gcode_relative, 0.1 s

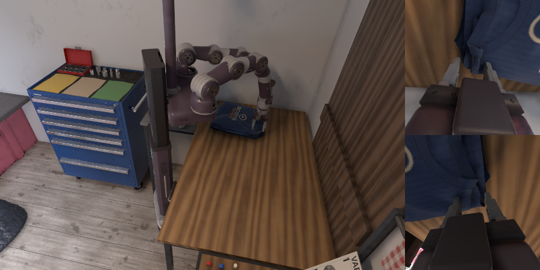R 473 -41 876, -2 1 -100, 85 -53 -3, 56. L 585 133 876, -2 1 -100, -84 53 2, 56. Base. Camera -243 -1175 1865, 23 74 -64, 96 -27 3

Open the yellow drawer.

T1 G91 G1 X5.3 Y-1.5 Z0.0 A-0.5 B-0.9 C-0.3 S55.9
T2 G91 G1 X3.4 Y-4.4 Z-0.2 A-0.6 B-0.7 C-0.2 S56.2
